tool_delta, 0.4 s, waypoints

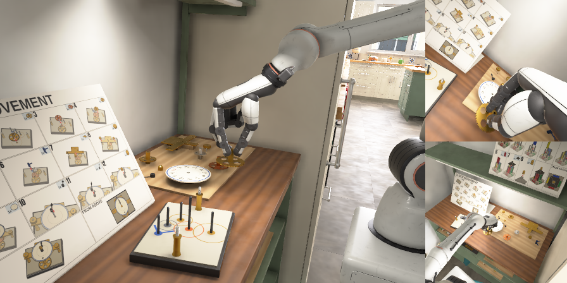R 66 268 848, -1 100 1, -95 -1 30, 4, tips 21 51 177, 34 74 178, 9 78 178, -14 58 88, -31 57 79. Camera 390, 2 29 96, 100 -7 0

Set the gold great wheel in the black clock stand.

R642480481501502491496t500504499i499498499m500498499r500500501l500500500
